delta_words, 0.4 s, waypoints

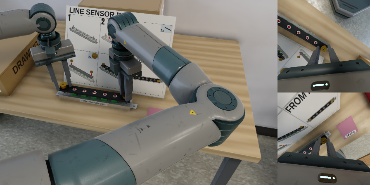R -42 547 567, 0 100 0, 54 0 -84, 24. L -280 547 620, 0 100 0, -88 0 -47, 35. Camera 604, 0 69 73, 100 -1 0

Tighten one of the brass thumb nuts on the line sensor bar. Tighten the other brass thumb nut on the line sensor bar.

R right 0 tipaway 0 close 24 L left 1 ccw 1 close 35
